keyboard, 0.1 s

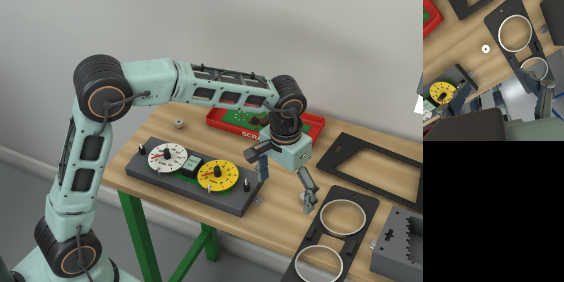R 64 1090 920, -1 100 0, 68 1 -73, 123. Base. Camera 1163, -6 70 71, 100 9 0

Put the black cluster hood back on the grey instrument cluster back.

> d17 f7 s13 q3
